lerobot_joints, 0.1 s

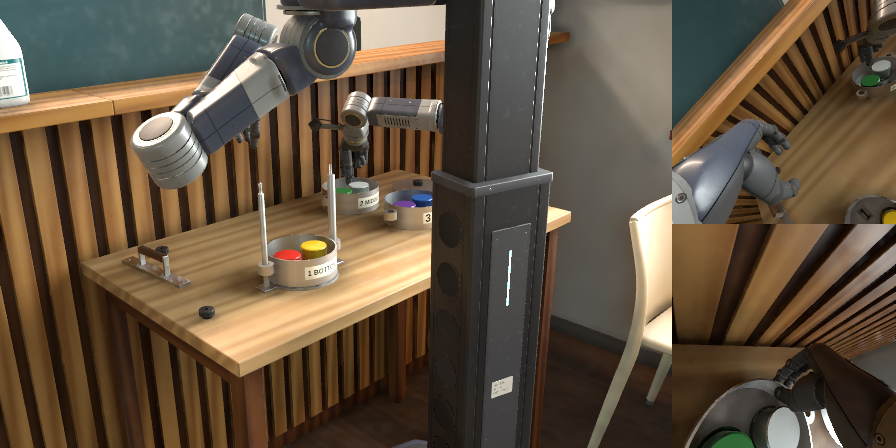R joints 17 43 -65 70 4 -76 68, 596 -113 50, 0 -1 -100, 92 -40 1, 0, tips 15 41 124, 24 53 126, 6 53 125, -10 40 65, -22 39 59. L joints 90 63 -78 144 56 -91 41, 335 251 259, 0 0 -100, -100 0 0, 44, tips 15 -17 124, 24 -76 125, 6 -76 125, -10 -40 66, -22 -39 59. Torso joints 621. Base. Camera -992 727 579, 84 -42 -34, -46 -89 -2
{"right_j1.pos": 17.5, "right_j2.pos": 43.0, "right_j3.pos": -64.9, "right_j4.pos": 69.9, "right_j5.pos": 3.7, "right_j6.pos": -75.7, "right_j7.pos": 68.2, "right_grip.pos": 0, "right_thumb_x.pos": 14.9, "right_thumb_y.pos": 40.7, "right_thumb_z.pos": 124.3, "right_index_x.pos": 24.4, "right_index_y.pos": 53.1, "right_index_z.pos": 125.8, "right_middle_x.pos": 5.6, "right_middle_y.pos": 53.3, "right_middle_z.pos": 125.0, "right_ring_x.pos": -9.9, "right_ring_y.pos": 40.0, "right_ring_z.pos": 65.1, "right_little_x.pos": -21.5, "right_little_y.pos": 38.9, "right_little_z.pos": 58.9, "left_j1.pos": 90.2, "left_j2.pos": 63.4, "left_j3.pos": -77.8, "left_j4.pos": 143.6, "left_j5.pos": 55.7, "left_j6.pos": -91.3, "left_j7.pos": 41.2, "left_grip.pos": 46, "left_thumb_x.pos": 15.1, "left_thumb_y.pos": -17.2, "left_thumb_z.pos": 124.3, "left_index_x.pos": 23.9, "left_index_y.pos": -76.2, "left_index_z.pos": 125.3, "left_middle_x.pos": 5.9, "left_middle_y.pos": -75.9, "left_middle_z.pos": 124.8, "left_ring_x.pos": -9.5, "left_ring_y.pos": -40.2, "left_ring_z.pos": 65.8, "left_little_x.pos": -21.7, "left_little_y.pos": -39.0, "left_little_z.pos": 59.4, "t1.pos": 620.7, "forward.pos": 0.0, "left.pos": 0.0, "turn_left.pos": 0.0}

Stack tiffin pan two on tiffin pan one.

{"right_j1.pos": 18.5, "right_j2.pos": 43.3, "right_j3.pos": -66.5, "right_j4.pos": 70.8, "right_j5.pos": 6.2, "right_j6.pos": -72.0, "right_j7.pos": 62.5, "right_grip.pos": 0, "right_thumb_x.pos": 20.9, "right_thumb_y.pos": 78.6, "right_thumb_z.pos": 100.8, "right_index_x.pos": 18.3, "right_index_y.pos": 33.2, "right_index_z.pos": 115.1, "right_middle_x.pos": 4.9, "right_middle_y.pos": 35.8, "right_middle_z.pos": 113.6, "right_ring_x.pos": -9.9, "right_ring_y.pos": 40.0, "right_ring_z.pos": 62.1, "right_little_x.pos": -20.4, "right_little_y.pos": 39.4, "right_little_z.pos": 56.1, "left_j1.pos": 90.3, "left_j2.pos": 63.4, "left_j3.pos": -77.8, "left_j4.pos": 143.6, "left_j5.pos": 55.7, "left_j6.pos": -91.3, "left_j7.pos": 41.1, "left_grip.pos": 46, "left_thumb_x.pos": 15.2, "left_thumb_y.pos": -16.9, "left_thumb_z.pos": 124.3, "left_index_x.pos": 23.9, "left_index_y.pos": -76.3, "left_index_z.pos": 125.2, "left_middle_x.pos": 5.9, "left_middle_y.pos": -76.0, "left_middle_z.pos": 124.8, "left_ring_x.pos": -9.5, "left_ring_y.pos": -40.2, "left_ring_z.pos": 65.4, "left_little_x.pos": -21.6, "left_little_y.pos": -39.1, "left_little_z.pos": 59.5, "t1.pos": 620.9, "forward.pos": -0.1, "left.pos": 0.0, "turn_left.pos": 0.0}
